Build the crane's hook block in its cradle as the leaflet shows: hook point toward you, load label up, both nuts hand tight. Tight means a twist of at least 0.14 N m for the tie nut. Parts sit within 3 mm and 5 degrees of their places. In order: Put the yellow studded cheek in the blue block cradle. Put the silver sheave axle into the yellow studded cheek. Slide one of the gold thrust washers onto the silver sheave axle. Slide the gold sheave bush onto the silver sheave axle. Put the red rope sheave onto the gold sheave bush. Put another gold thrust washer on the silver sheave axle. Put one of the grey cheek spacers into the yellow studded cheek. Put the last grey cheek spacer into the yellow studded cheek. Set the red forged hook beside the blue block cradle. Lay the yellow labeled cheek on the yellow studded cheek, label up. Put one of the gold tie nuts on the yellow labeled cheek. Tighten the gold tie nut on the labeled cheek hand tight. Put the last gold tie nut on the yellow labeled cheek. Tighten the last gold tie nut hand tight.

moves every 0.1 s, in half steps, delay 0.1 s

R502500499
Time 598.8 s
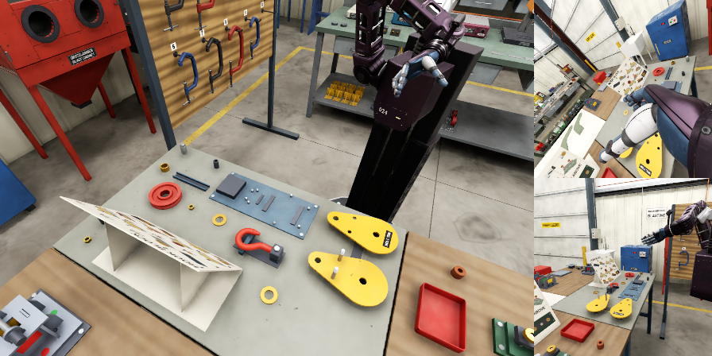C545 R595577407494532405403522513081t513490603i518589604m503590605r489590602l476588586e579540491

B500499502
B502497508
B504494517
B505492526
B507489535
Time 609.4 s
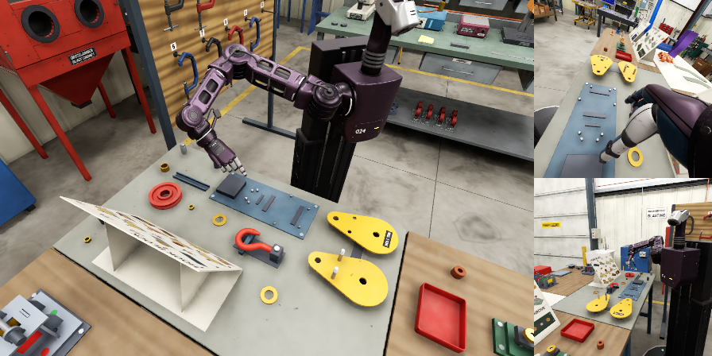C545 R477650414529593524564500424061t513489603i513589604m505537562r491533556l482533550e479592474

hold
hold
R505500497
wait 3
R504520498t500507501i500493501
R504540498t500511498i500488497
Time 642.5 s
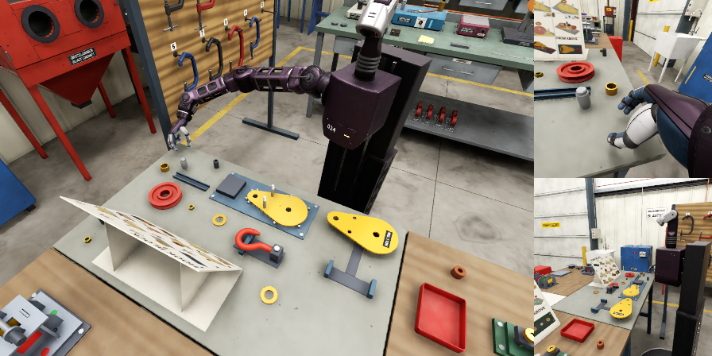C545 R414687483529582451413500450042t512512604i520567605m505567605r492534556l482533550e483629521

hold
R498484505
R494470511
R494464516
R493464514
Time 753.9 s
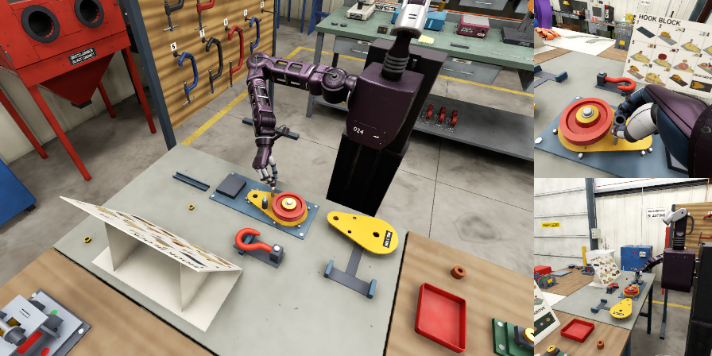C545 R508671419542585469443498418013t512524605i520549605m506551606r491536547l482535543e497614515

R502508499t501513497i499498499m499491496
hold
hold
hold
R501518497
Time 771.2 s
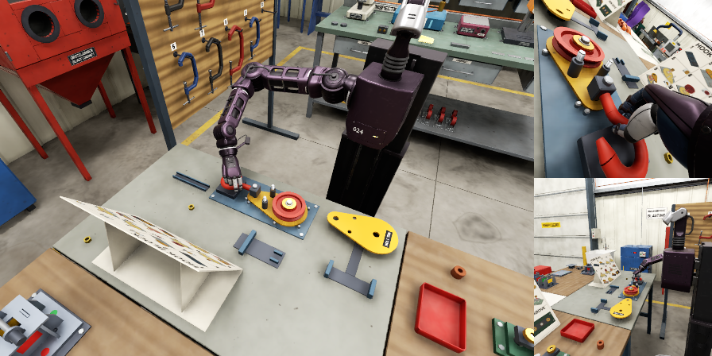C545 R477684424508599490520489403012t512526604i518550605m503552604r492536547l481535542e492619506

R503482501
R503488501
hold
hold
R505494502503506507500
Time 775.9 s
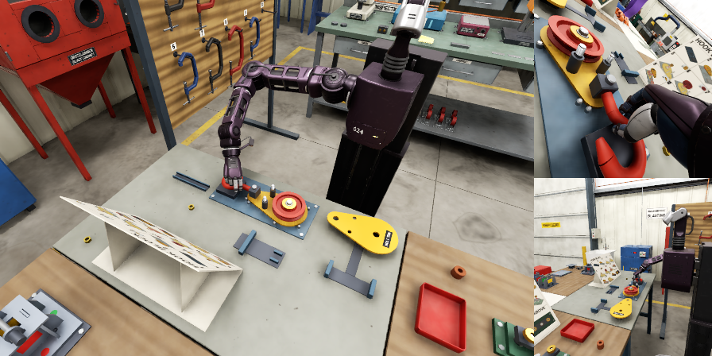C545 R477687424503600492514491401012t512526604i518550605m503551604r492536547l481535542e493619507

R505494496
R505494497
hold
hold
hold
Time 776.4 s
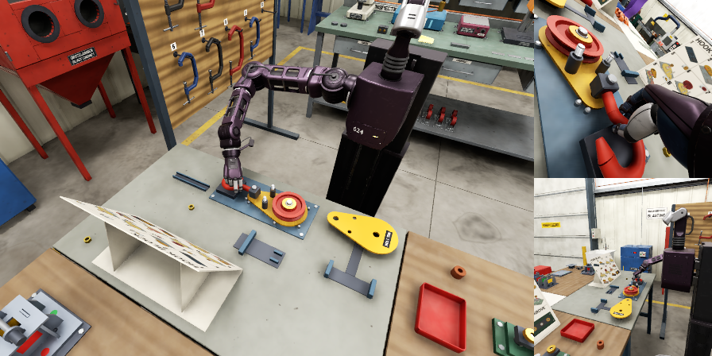C545 R478687424503600492514491401012t512526604i518550605m503551604r492536547l481535542e493619507

R503486501
R503478501
R502472499
R504476498t506543473i498476487m501481490
R504482500
hold
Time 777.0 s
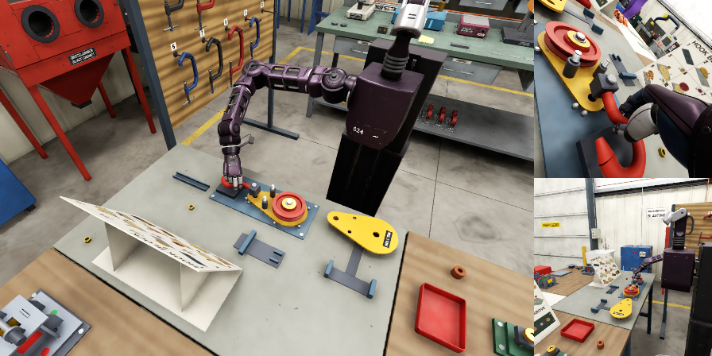C545 R478683424503600492514491401012t512526604i518550605m504551604r492536547l481535542e493618508

R503492501t506543472m499482490
hold
hold
R504494498504500509500t510538476i496475486m497483492
R504496500509500514500t509529481i497481489m497486492
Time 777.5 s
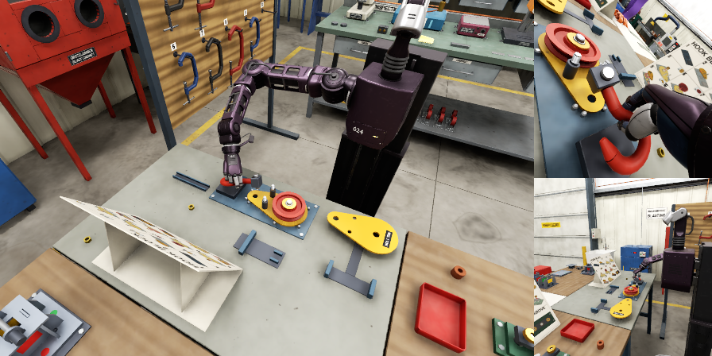C545 R478682424502600492514492401000t509540599i518541601m507546602r492536547l481535542e493617508

R504498500507500510500t509527482i497483491m498484491
R502496499503502505500i496482490m498484490
Rt508528481
Rt508529481i496481489
R504492500m498484490
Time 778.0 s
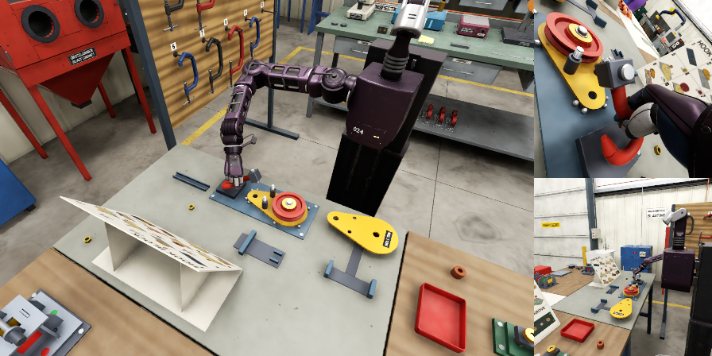C545 R477683424496600496513496401000t510540600i519541602m505545602r492536547l481535542e493617508

hold
Rt509530480m498484489
R503496501501500502500i496480488
R504494505499504512500m498483489
R509494509499510522500
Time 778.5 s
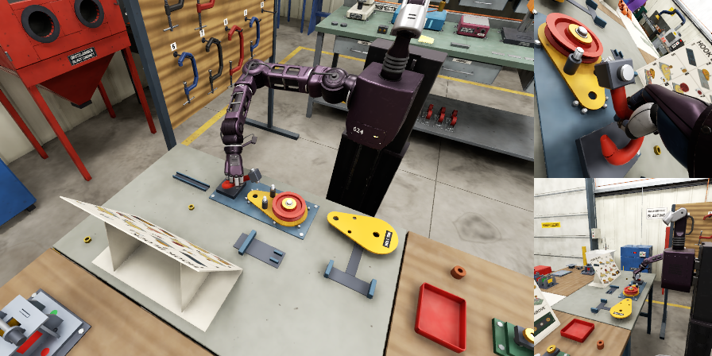C545 R477683424493600496512497401000t510539600i519541602m505544602r492536547l481535542e493617509

R512492512497514528500
R514490511498514529500
R511490510497512528500
R510492508498510525500i496480488m499483488
R507492506499508518500
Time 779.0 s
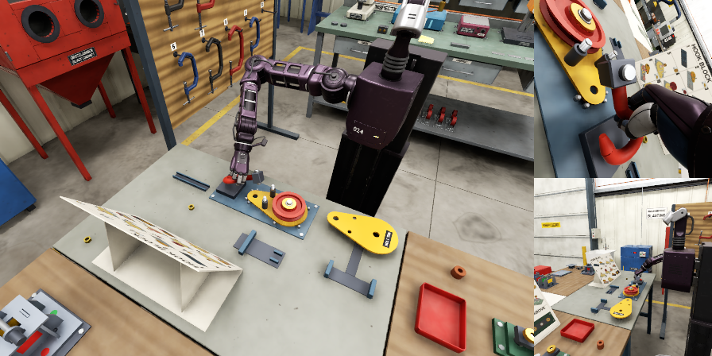C545 R478682427471595496503497400000t511539601i518541603m505543602r492536547l481535542e496615513

R505494502500504509500
hold
hold
Rt509530480m499483487
hold
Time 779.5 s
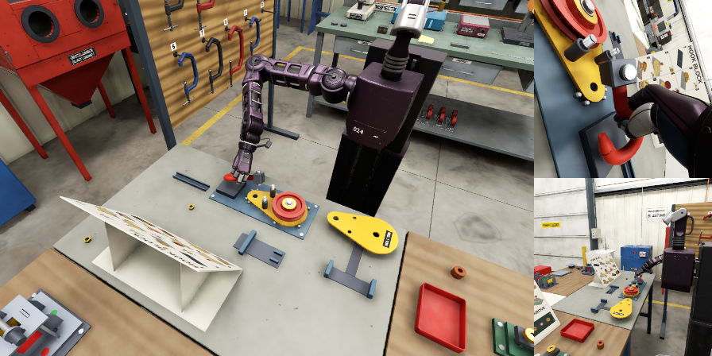C545 R478682428465594496500496400000t511539601i519541603m504543602r492536547l481535542e496615513

R504494500
R506494504500502504500
R506496508502504508500
R507496510502504508500
R508496507502504508500
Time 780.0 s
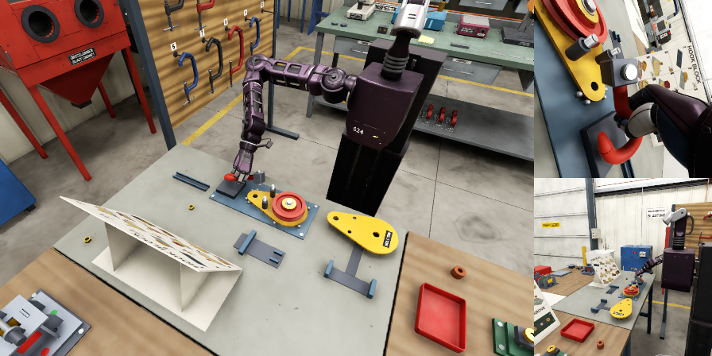C545 R479682429462592497499497400000t511539601i519541603m505542601r492536547l481535542e496614514

R506496508500504509500
R506498508500502509500t508530481m499483486
R505502506501502506500
R505508502
R505508497
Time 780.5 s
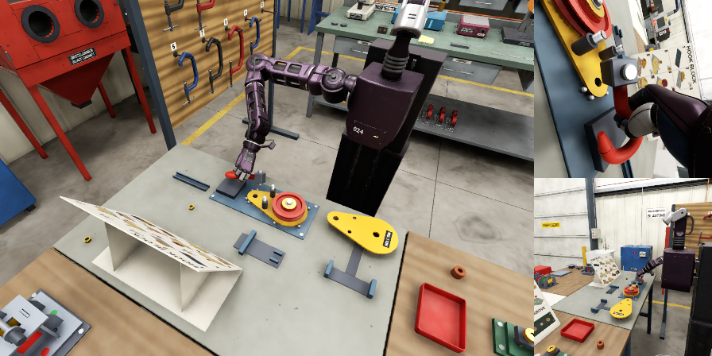C545 R479683431456590498496496400000t512539601i519541603m504542601r492536547l481535542e496615514

R504504498
R504502500
R503504501
R503504501
R504504500t508529482m499483486
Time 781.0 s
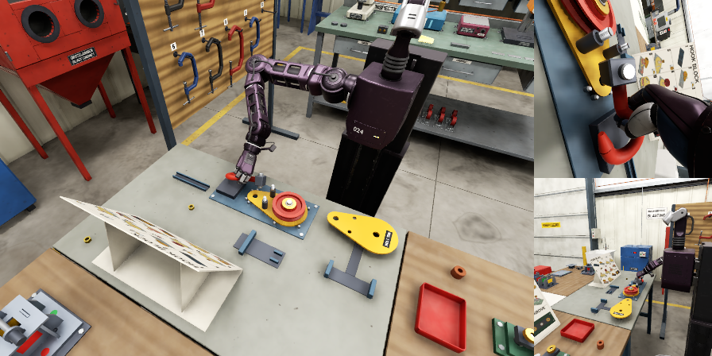C545 R479685430456590499496497400000t512539601i519541603m504542601r492536547l481535542e496615514

R504502500
hold
hold
hold
R500496500
R498496501
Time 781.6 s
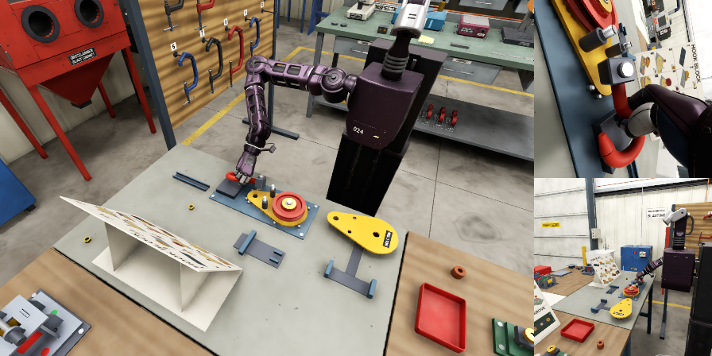C545 R479686431456590499496497400000t512539601i519541603m505541601r492536547l481535542e496616514

R497496499
R502496495t507528482i495479486m499483485
R506494493
R508494494
R510496498
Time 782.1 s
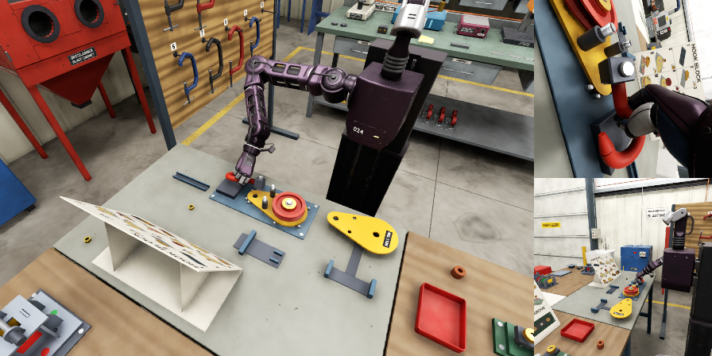C545 R479686430456590499496497400000t512539601i519541602m504541600r492536547l481535542e496616513

R512496501
R509496505
R505496506
R501496506
R497496503
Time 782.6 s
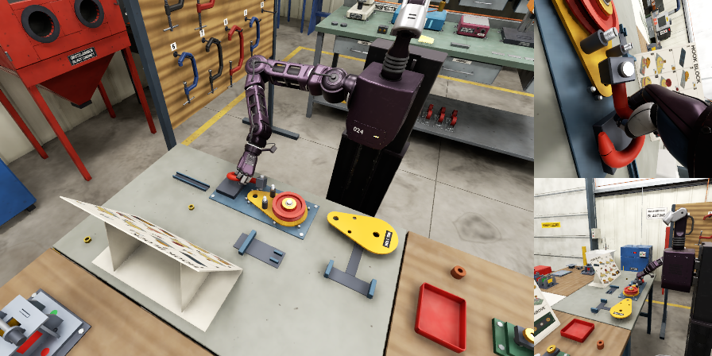C545 R480686431456590499496497400000t512539601i519541602m504541600r492536547l481535542e496616514

R496494500
R497494497
R500494496
R506496495
hold
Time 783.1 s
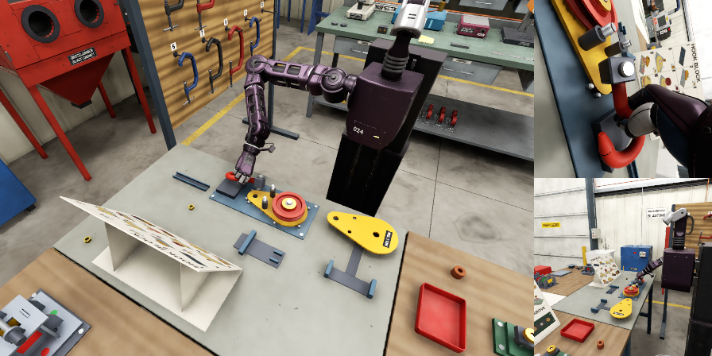C545 R479686431456590499496497400000t512539601i519541602m504541600r492536547l481535542e496616514

hold
hold
R504490498502500499500
R504484498504500500500
R502480495509500500500
R499478494515502500500
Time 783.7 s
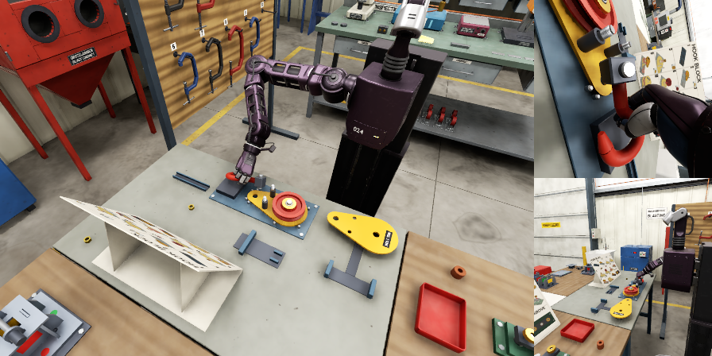C545 R479685430456590501496499400000t512539601i519541602m504541600r492536547l481535542e496616513

R498478490524502500500
R498482490531502501500
R497488488534502502500
R497490488534504502500e477512447
R497494488536504501500e478510442
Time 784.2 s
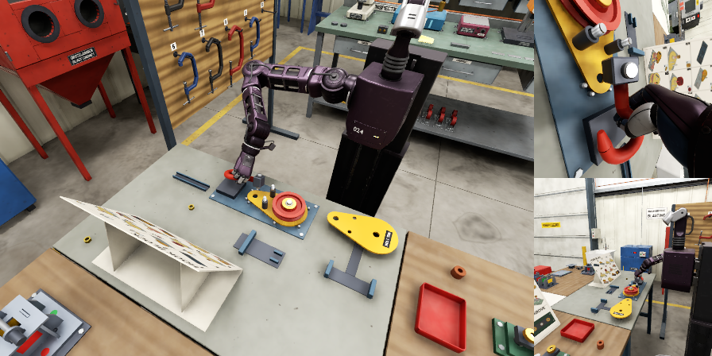C545 R478682429455587523494523403000t512539601i519540602m504541600r492536547l481535542e491619504

R497498488534502502500t506528483e480510439
R499502489531502501500i495480488
R498504490527502501500
R499504494521502501500i495480487
R502504495515502500500t506528482i495480487m499482485
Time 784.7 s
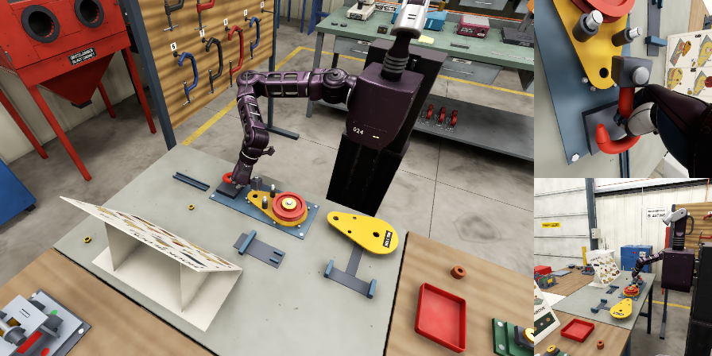C545 R476683427456576548492549413000t512540601i519539602m504541600r492536547l481535542e487622490

R504500498509502500500e496496482
R504498498
hold
hold
hold
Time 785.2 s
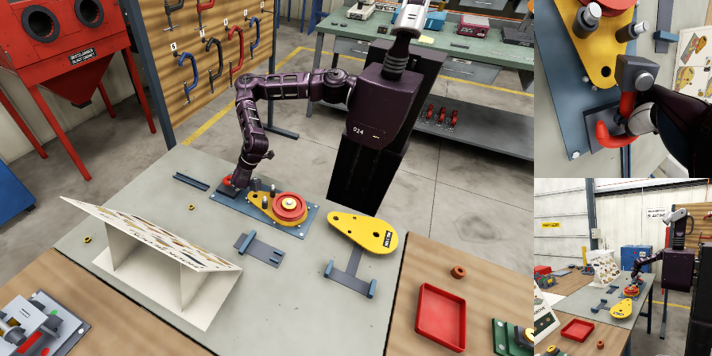C545 R476684427456574551491553416000t512540601i519539602m504541600r492536547l481535542e487622488

R503496501
R501498502
R499500503496498495500
R499502503490498492500
R501504502483496483500
R501504502479496479500
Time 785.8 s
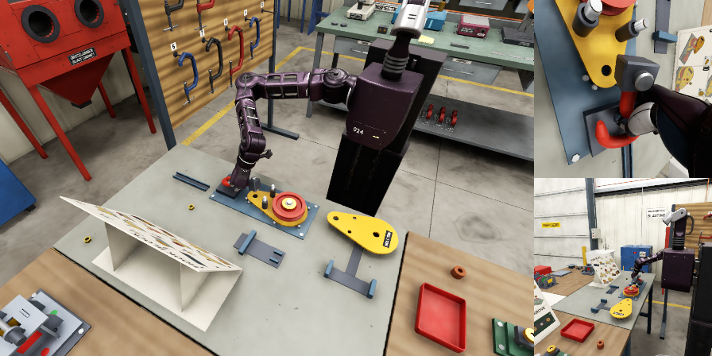C545 R475686427461581544497547412000t512540601i519539602m504541600r492536547l481535542e488621491

R503502501475494474500
R503500501471494471500
R504500500470494470500t508530479m499487493
R504498500470494470500
R504498500471494471500i495481487
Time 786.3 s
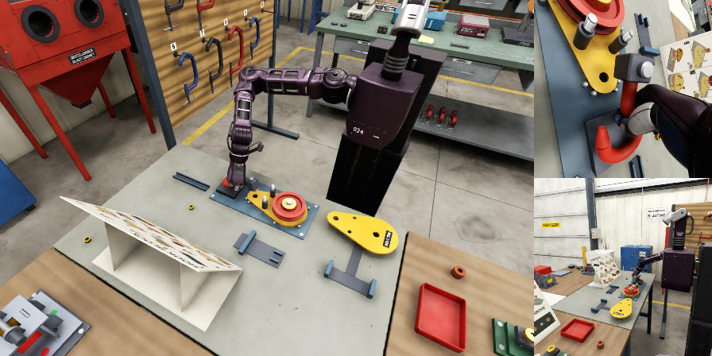C545 R476687426479595523510526404000t512540601i518538602m505541601r492536547l481535542e490619501

R504498500473494471500
R504498500473494471500t507531478m499487492
R504498498473494471500i495481487
R502498499476496476500
R502498499480496481500
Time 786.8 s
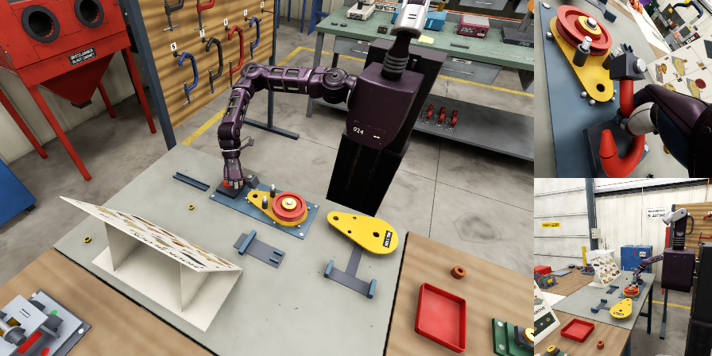C545 R477687425503600499519498402000t512539602i518538602m504540601r492536547l481535542e492619505

R503500501487498486500m499487492
R503500501493500490500
R502500499497500495500
hold
hold
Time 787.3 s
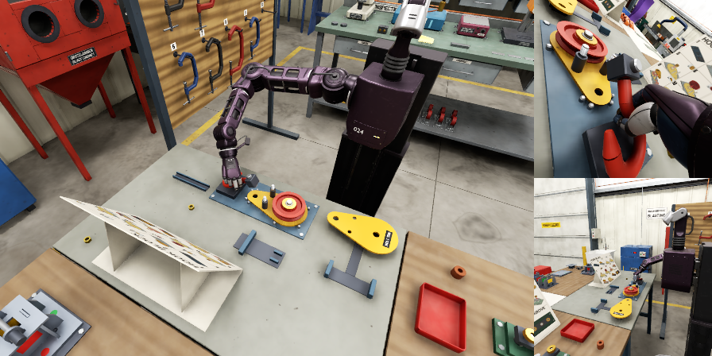C545 R477687425508600495519493402000t512539602i518538602m505540601r492537547l481535542e492619505

hold
R501502497t504518491i497490494m500493496
R497502495t500501500i500499500m500499500
R495498494t500498500i500502500m501502500
R495494494t500496500i500503500m502504500
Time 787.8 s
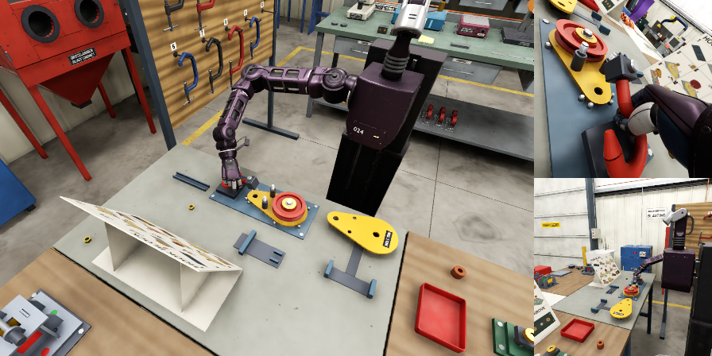C545 R476688425508600495519493402000t512537602i520541603m504542602r492536547l481535542e492620504

Rt500496500i500502499
R500496496i499500499m500502500r500501500
hold
Ri499496498
Rt499502499
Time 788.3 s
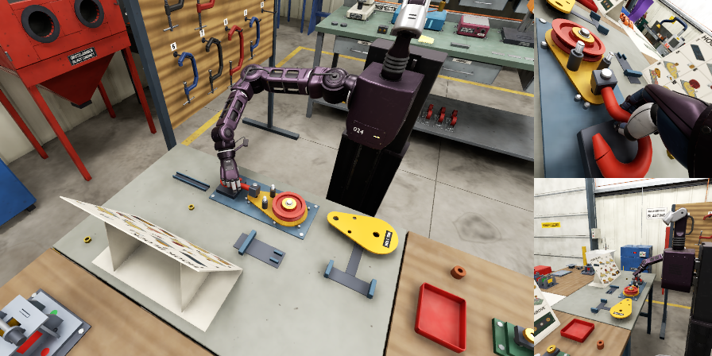C545 R475688424508599494519493402001t512532603i519547604m505545601r492537547l481535542e491620504

Ri499495498
Ri499495497
Rt499503499i499494497
hold
hold
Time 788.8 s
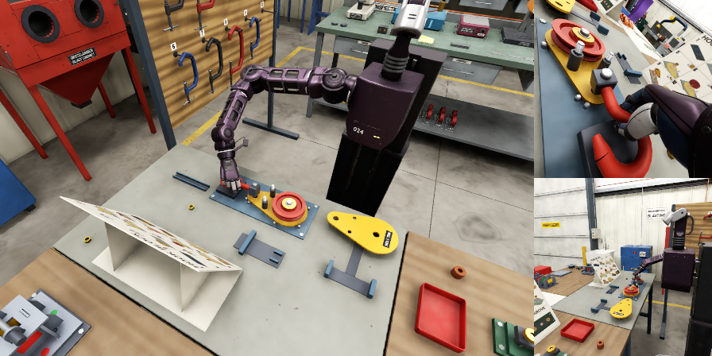C545 R476688424509599494519493402001t512532602i520545603m505545601r492537547l481535542e491620504

R503496501t499504498i498494497
R504496505
R505496506t499505498i499493497
R507496506
R507496506t501505499
hold
